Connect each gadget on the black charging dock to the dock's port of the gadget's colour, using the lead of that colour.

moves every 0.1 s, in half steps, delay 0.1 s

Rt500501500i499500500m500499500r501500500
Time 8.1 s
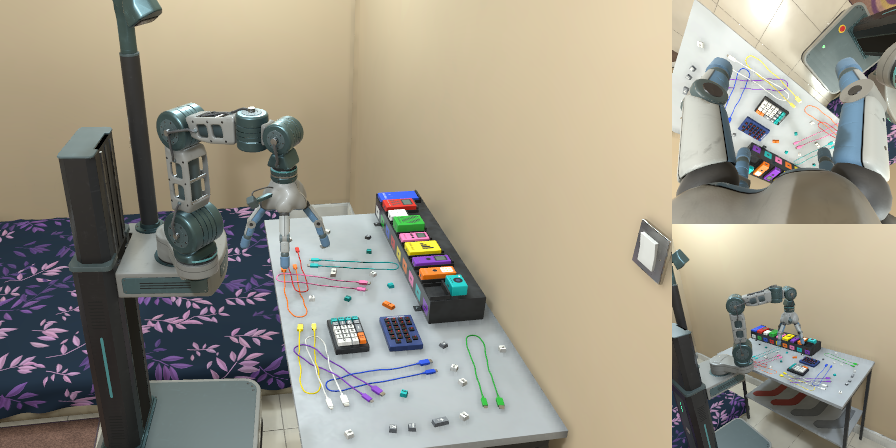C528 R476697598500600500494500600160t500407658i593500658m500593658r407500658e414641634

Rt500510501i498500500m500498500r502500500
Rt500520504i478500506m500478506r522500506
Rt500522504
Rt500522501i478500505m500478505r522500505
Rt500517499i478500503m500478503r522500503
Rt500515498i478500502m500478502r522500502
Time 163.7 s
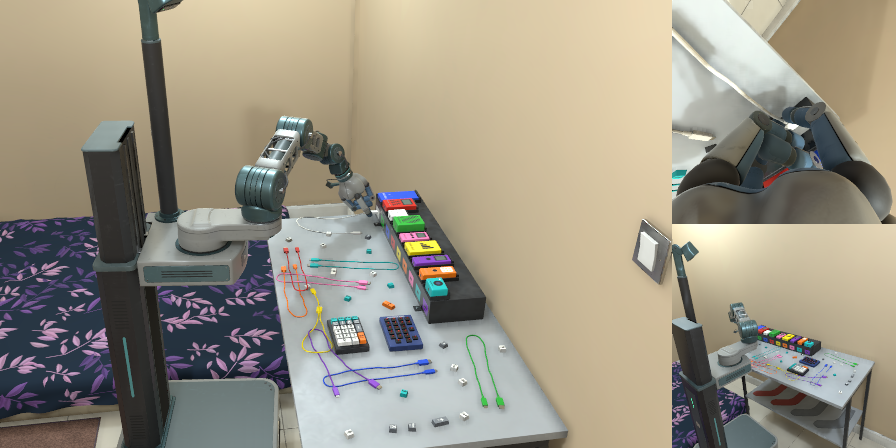C528 R534774793551585509584448515000t500521628i510500657m500481596r488500657e473681735

R500498496i496500498r506500498
hold
R501498497499500498500i498500502r504500501
Ri495500501r506500500
R504500498i493500499r508500499
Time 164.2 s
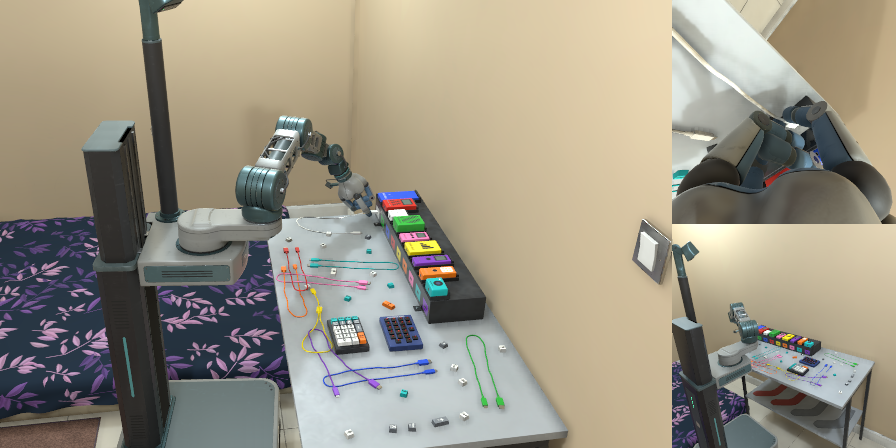C528 R534773793553585509584447514000t500521628i511500658m500481596r489500658e473680735

Ri492500498
Ri506500500r491500501
Ri509500500r491500500
hold
Ri509500500r491500500
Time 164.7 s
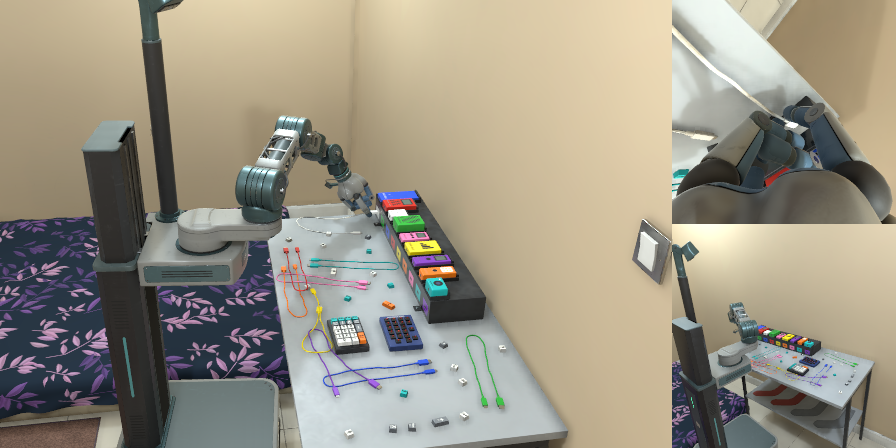C528 R534773793553585509583447514000t500521628i515500659m500481596r484500660e473680735

Rr496500499
Ri501500499r499500499
hold
Ri498500499r501500499
Ri499500499
hold
Ri500500499
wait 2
R494478496
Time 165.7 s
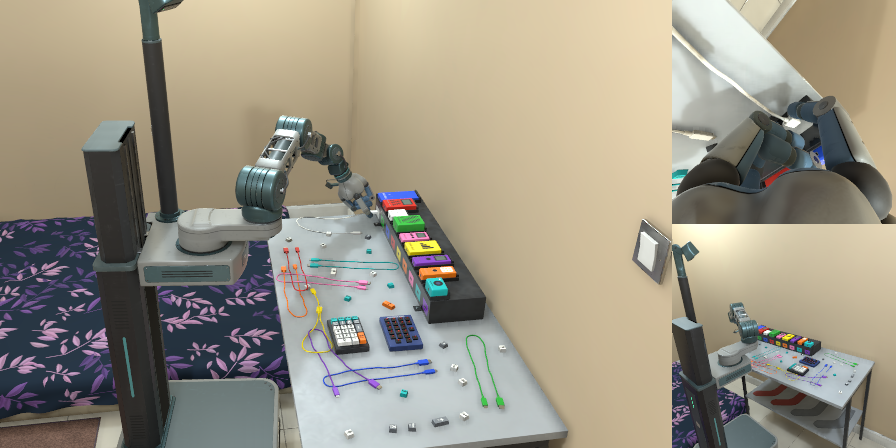C528 R534773793553585509583447514000t500521628i520500657m500481596r480500658e473680735

R488458488
R492458464
R500474436
R509488413
R513496402500498500500e506470421
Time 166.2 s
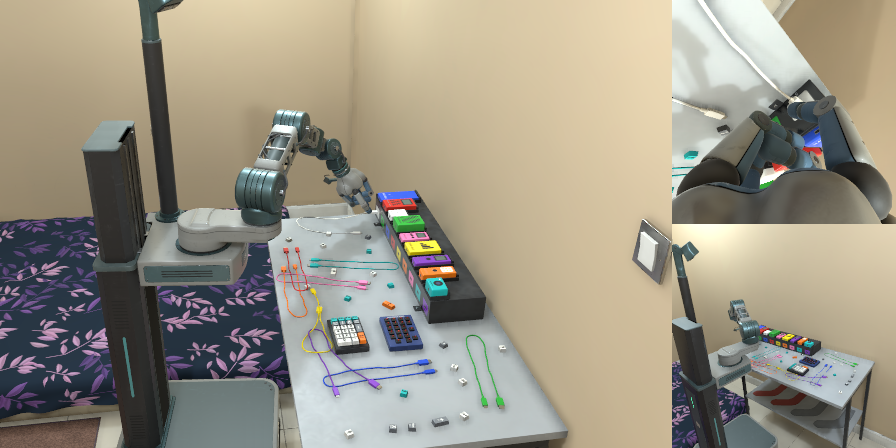C528 R533766783553584509583446514000t500521628i520500657m500481596r480500658e472670724

R515500397e506472421
R514502395499498503500
R515502397
R516502399
R515502397500498500500
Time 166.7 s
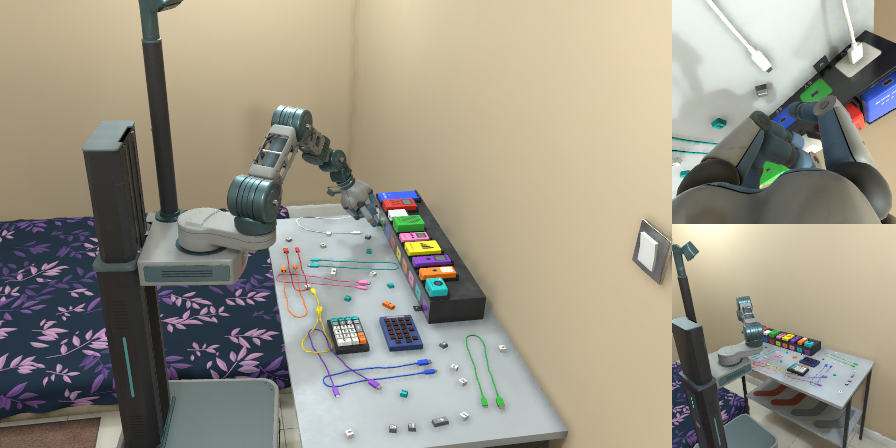C528 R537766756552585510583447515000t500521628i520500657m500481596r480500658e474663704

R515502397
R517502396
R517500396
R515500397500498500500
R515500397e502486431
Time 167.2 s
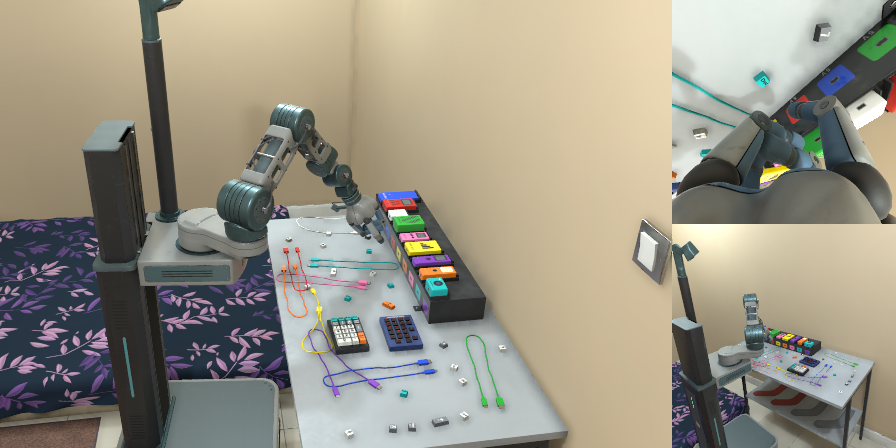C528 R541766728553584510583446516000t500521628i520500657m500481596r480500658e475656686

R515502397498498501500e499492430
R515502397e503490433
R515502397501498502500
R517502396
R517500396
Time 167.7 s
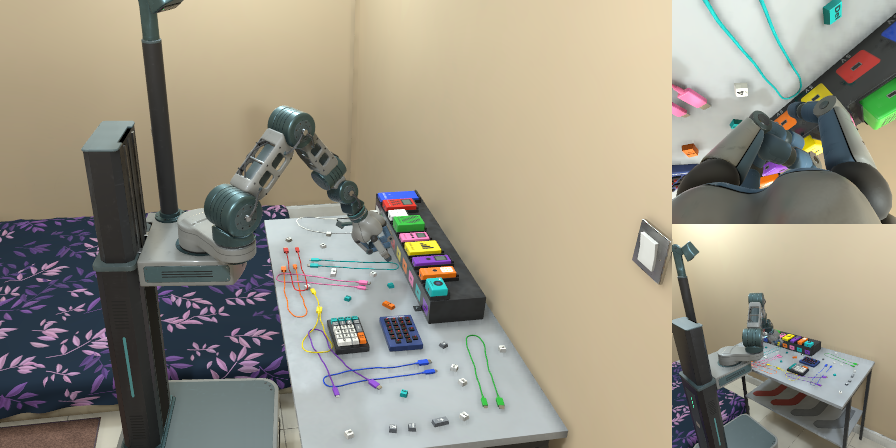C528 R545767701552585511583447518000t500521628i520500657m500481596r480500658e476653668

R515500397500498500500
R515502397
R515502397
R515502397500498500500
R515502397
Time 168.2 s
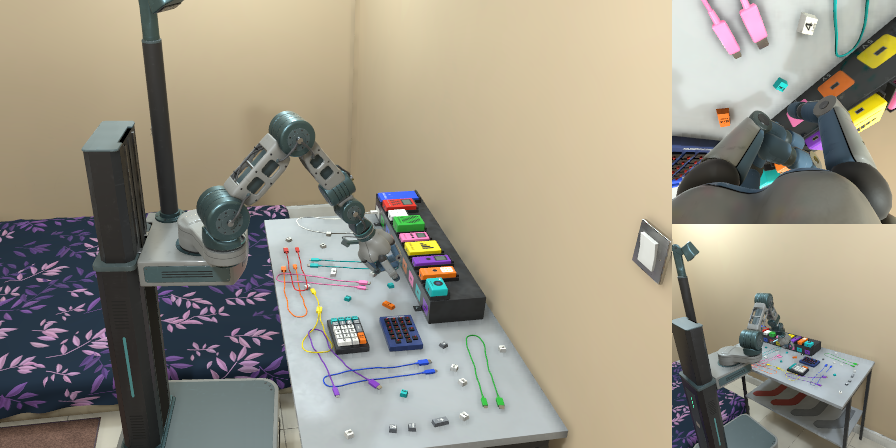C528 R549767673552585512583447519000t500521628i520500657m500481596r480500658e477652650

R515500397e493508431
R515500397500498500500
R515500397
R517502398
R516502399500498500500
